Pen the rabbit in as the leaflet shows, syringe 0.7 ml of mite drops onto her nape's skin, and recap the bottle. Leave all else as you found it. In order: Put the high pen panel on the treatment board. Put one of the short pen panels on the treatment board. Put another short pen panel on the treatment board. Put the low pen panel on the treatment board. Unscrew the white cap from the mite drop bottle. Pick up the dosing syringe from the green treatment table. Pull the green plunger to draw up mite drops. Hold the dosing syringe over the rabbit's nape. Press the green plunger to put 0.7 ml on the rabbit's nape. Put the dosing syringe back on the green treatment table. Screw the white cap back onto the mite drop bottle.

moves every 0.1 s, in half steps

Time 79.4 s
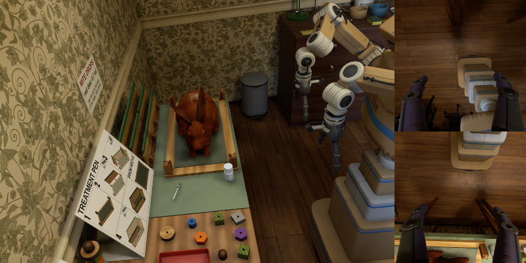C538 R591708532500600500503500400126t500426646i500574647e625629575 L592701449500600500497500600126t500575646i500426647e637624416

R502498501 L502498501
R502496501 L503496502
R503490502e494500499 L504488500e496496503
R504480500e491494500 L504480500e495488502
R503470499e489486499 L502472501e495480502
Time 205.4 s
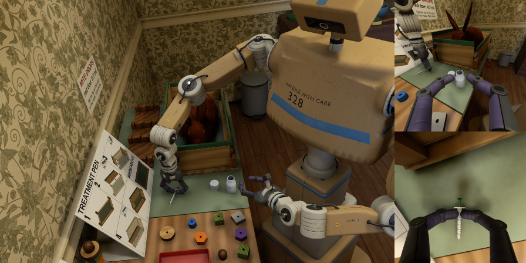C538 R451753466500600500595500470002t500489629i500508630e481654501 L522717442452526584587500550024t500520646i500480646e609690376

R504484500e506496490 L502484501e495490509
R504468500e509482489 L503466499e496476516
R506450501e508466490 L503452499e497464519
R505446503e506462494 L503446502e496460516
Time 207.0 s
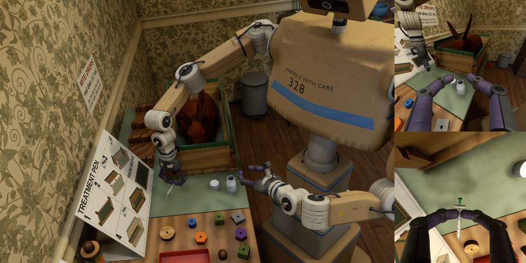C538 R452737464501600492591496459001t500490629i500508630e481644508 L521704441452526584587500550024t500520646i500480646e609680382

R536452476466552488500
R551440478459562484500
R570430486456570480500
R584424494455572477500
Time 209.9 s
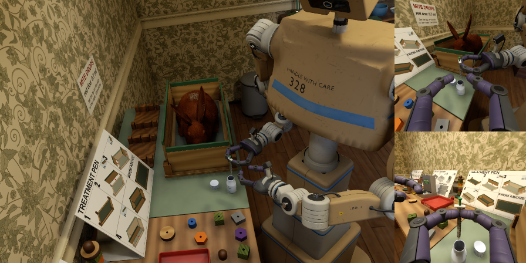C538 R508712462422501438438500578001t500490630i500507631e558684553 L522704441452526584587500550024t500520646i500480646e609680381

hold
R502498501i500488491
R499500502
hold
hold
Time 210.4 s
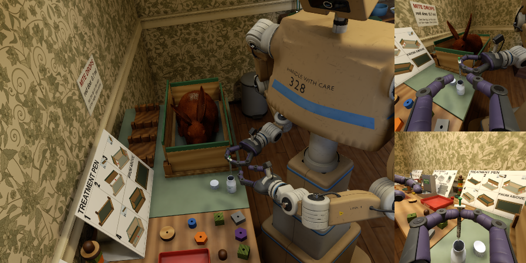C538 R508712463422501438438499578001t500490630i500507631e558684553 L522704441452526584587500550024t500520646i500480646e609680381

hold
hold
Le500494491
Le501490482
R500502500 L499504506
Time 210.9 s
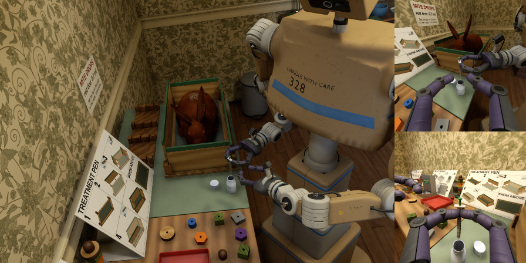C538 R508712463422501438438499578001t500490630i500507631e558684553 L522704442452526584587500550024t500520646i500480646e609679380

R497518501498500499500 L491520520e488498505
R496532503 L484538532500498500500e479502521
R496540503 L478546540
R499544502 L476552544
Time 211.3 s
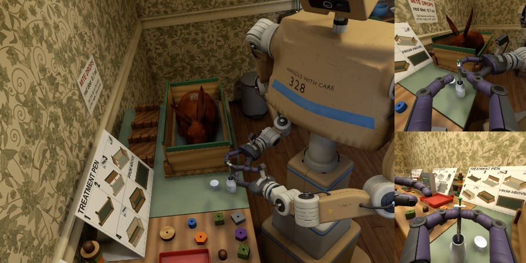C538 R507719463422500438438500578001t500490630i500507631e559685550 L517712448451526584586500550024t500520646i500480646e605679383

R502544501 L475550541500498500500
R503544499 L477544538
R503544499 L480532537
R502538501 L483522534497498501500
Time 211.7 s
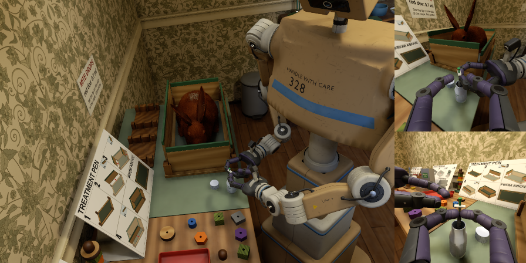C538 R507729463422500438438500578001t500490630i500507631e561687544 L513721456451525583586500551024t500520646i500480646e597677391

R502520501 L486514529
L487510523
L487506523
L489504519
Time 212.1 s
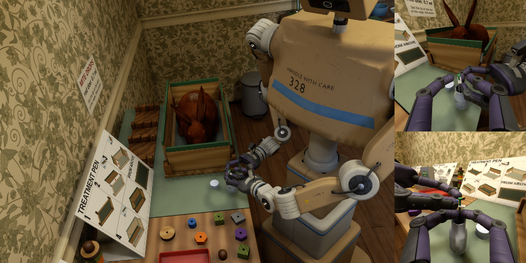C538 R506730463422500438438500578001t500490630i500507631e562688542 L510724461450526583586500551024t500520646i500480646e592676396

L496502511
hold
hold
R503498499
hold
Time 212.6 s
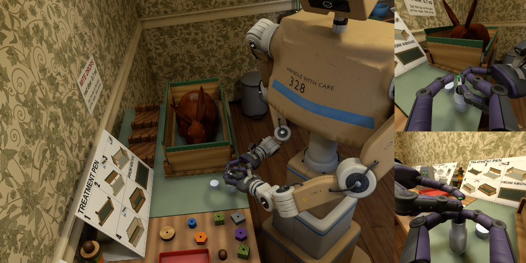C538 R507730463422501438438500578001t500490630i500507631e562687542 L509724462450526583586500551024t500520646i500480646e591675398

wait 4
L502498501
hold
hold
hold
Rt500506497i500487491 L502496501t500496500i500505500
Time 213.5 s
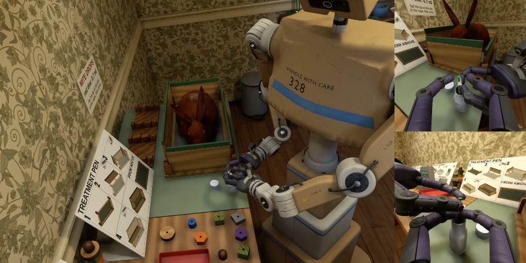C538 R507730463422501438438500578001t500490630i500507631e562688542 L509724462450526583586500551024t500520646i500480646e590675398

R501498498 L500496500
Lt500496500i500505500
Ri500488491 Lt500496500i500505500
Lt500496500i500505500
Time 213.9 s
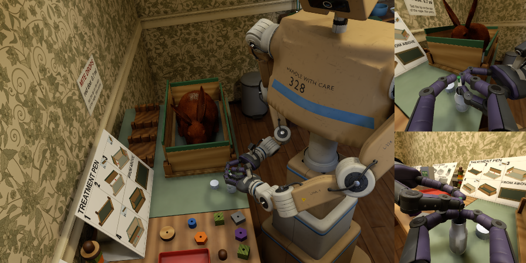C538 R506731462422501438438500578001t500490630i500507631e562688542 L509724462450526583586500551012t500515646i500486647e590675398

R502496501t500505498i500489492 Lt500496500i500505500
Lt500496500i500501500
Lt500496500
Lt500496500
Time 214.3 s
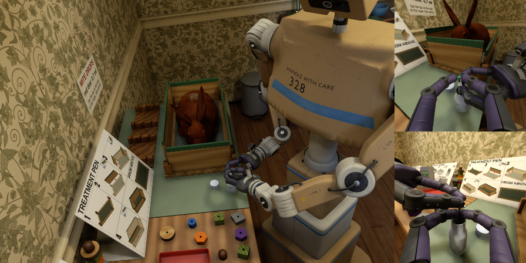C538 R506730463422501438438500578001t500490630i500507631e561688542 L509724462450526583586500551006t500510646i500487647e590674398

Lt500496500
Lt500496500
Lt500498499i500507498
Lt500496497i500512495
Lt500494496i500514494
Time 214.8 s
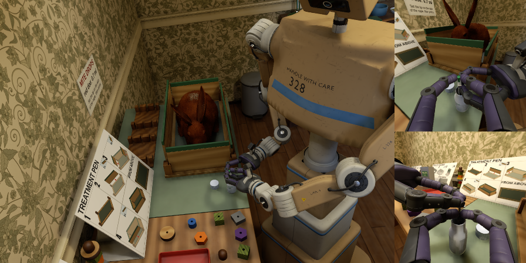C538 R506730463422501438438500578001t500490630i500507631e561688542 L509724462450526583586500551003t500508646i500488647e590675398

Lt500493497i500513495
Li500510496
hold
hold
L503490499
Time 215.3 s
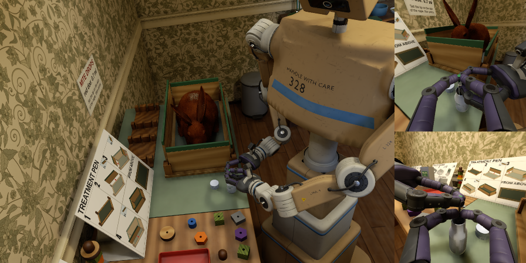C538 R506730463422501438438500578001t500490630i500507631e562688542 L509724462450526583586500551000t500506645i500490646e590674398

L503484499
L503480499
L503480499
L504478500
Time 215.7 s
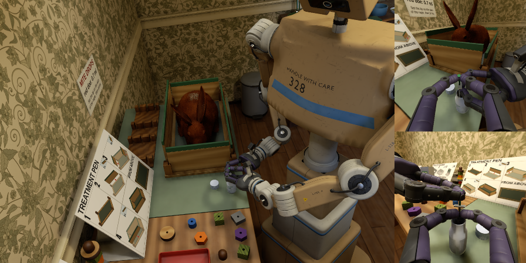C538 R506730463422501438438500578001t500490630i500507631e561688542 L508721462450526583586500551000t500506645i500490646e592676397

L504478500t500493497i500511496
L503480499t500492496i500512495
L502480501i500514494
L502478501t500492496
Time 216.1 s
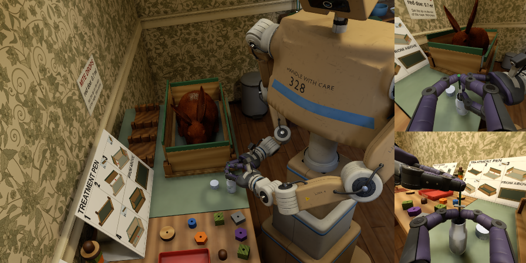C538 R506730463422501438438500578001t500490630i500507631e561688542 L509717462450526583586501551000t500506645i500490646e594677396

L503480499t500491496i500515494
L503486499e503500490
Le500498491
hold
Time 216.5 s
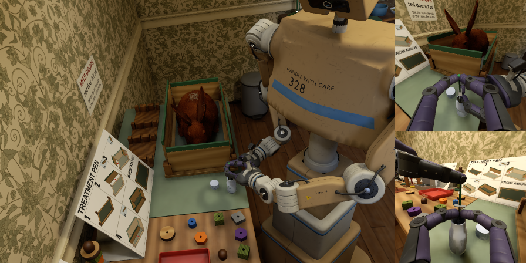C538 R506730463422501438438500578001t500490630i500507631e561688542 L509715462450526583586500551000t500506645i500491646e594677394

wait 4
Lt500496498i500507497
Lt500499500i500501500
Lt500502500i500498500
Lt500504500i500496500
Lt500508500i500494500
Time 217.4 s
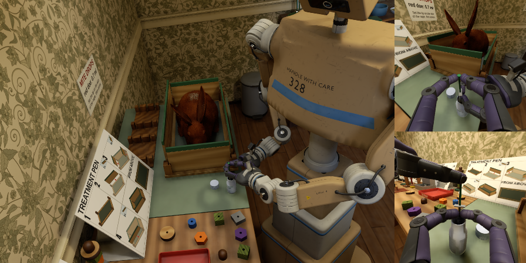C538 R506730463422501438438500578001t500490630i500507631e561688542 L509715462450526583586500551004t500508645i500488647e594677394

Lt500509500i500493500
Lt500506500i500497500
hold
L506496497i500501500
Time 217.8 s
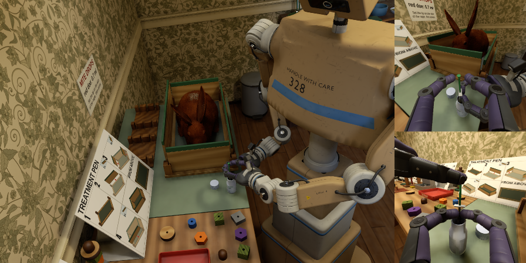C538 R506730463422501438438500578001t500490630i500507631e561688542 L509715462450526583586500551017t500516645i500483647e594677394

L509494491
L517490477
L527486460
L533484449
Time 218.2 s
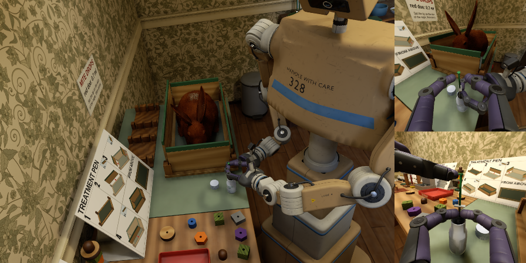C538 R506730463422501438438500578001t500490630i500507631e561688542 L511713457450526583586501552016t500517645i500484647e598678390

L534482448
L526484462
L515490481
R502498501
